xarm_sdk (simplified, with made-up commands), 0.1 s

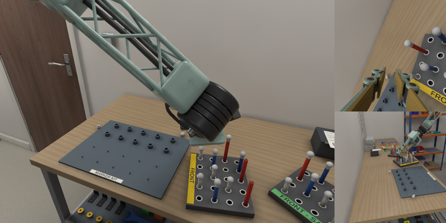R 953 -180 148, 38 67 -63, -15 -63 -76, 28. Base. Camera 639 -702 547, 30 82 -48, 94 -33 1
arm.set_servo_cartesian([952.9, -180.5, 147.6, -129.5, -8.0, -23.1])
arm.set_gripper_position(134)
base.move(0.0, 0.0, 0.0)

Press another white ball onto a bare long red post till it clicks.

arm.set_servo_cartesian([945.8, -165.4, 140.6, -129.9, 1.4, -33.1])
base.move(0.0, -0.1, 0.0)
